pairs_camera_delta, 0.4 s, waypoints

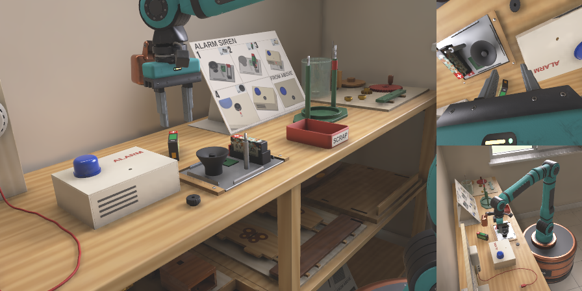R -89 -58 845, 6 95 32, -82 23 -53, 46. Camera 358, -6 -94 -33

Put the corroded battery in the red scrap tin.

position x=+159 y=-10 z=+90 rotation rx=-0.3 ry=-9.5 rz=-3.7
